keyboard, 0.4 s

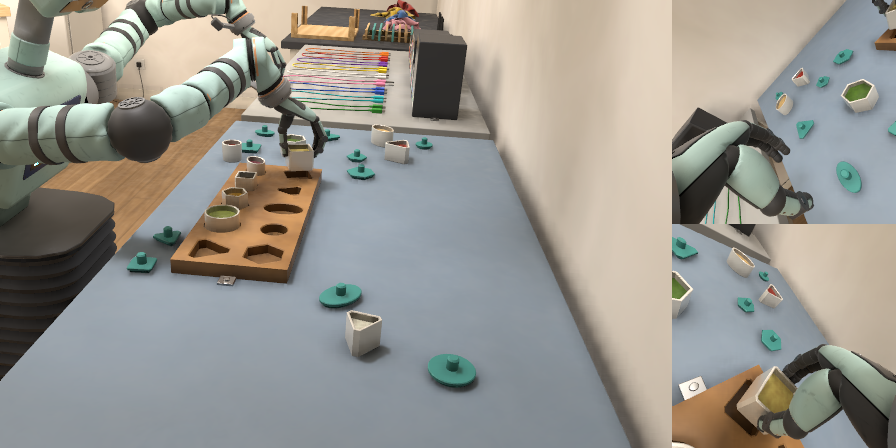R -51 388 1167, 0 100 0, 97 1 24, 42, tips 12 12 105, 17 66 105, 4 66 105. L -161 323 1528, 0 100 0, -100 0 7, 49, tips 13 -9 104, 18 -70 105, 4 -70 105. Base. Camera 463, 2 42 91, 100 -5 0

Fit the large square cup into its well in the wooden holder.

R> f8 w5 x15
